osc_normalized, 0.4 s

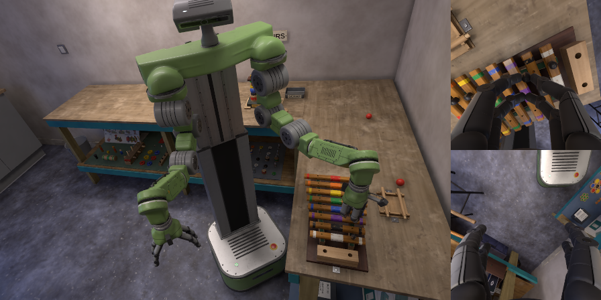R 387 -361 144, 0 0 -100, 0 100 0, 126, tips 18 -74 147, 18 74 147, -18 74 147, -18 -74 147. L 536 251 110, 0 1 -100, 41 -91 -1, 11, tips 18 13 147, 18 -13 147, -18 -7 145, -18 7 145. Base. Camera 963 -277 955, -75 21 -62, 38 91 -15

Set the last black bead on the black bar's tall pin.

[0.000, 0.000, 0.000, 0.000, 0.000, 0.000, -1.00, 0.000, 0.000, 0.000, 0.000, 0.000, 0.000, 0.000, 0.000, 0.000, 0.000, 0.000, 0.000, 0.010, -0.075, 0.008, -0.011, 0.007, -0.063, 1.00, 0.000, 0.000, 0.000, 0.000, 0.000, 0.000, 0.000, 0.000, 0.000, 0.000, 0.000, 0.000, 0.000, 0.000, 0.000]
